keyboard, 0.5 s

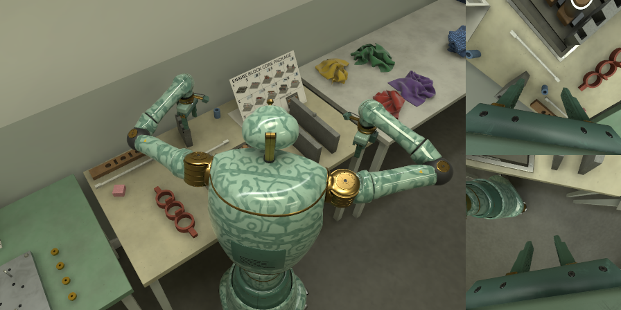R 454 1113 965, 2 100 0, 54 -1 84, 42. L -239 1146 1199, 0 100 0, -38 0 -93, 74. Base. Camera 2221, -3 76 65, 100 4 0

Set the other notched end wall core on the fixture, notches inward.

L> a46 f60 w95 e28
